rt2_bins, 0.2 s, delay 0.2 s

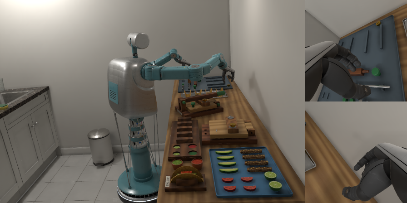R 633 -375 177, 3 16 -99, 97 -25 -1, 29, tips 15 17 124, 15 77 125, 6 43 74. L 625 133 174, 4 -1 -100, -100 3 -4, 47, tips 15 -16 125, 24 -78 126, 6 -77 125. Base. Camera -804 -1857 734, 44 84 -31, 86 -49 -11

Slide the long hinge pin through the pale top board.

0 128 128 128 128 128 128 180 128 128 128 128 128 128 128 128 128 143 145 102 128 120 90 192 128 126 128 128 128 128 128 130 128 128 128 128
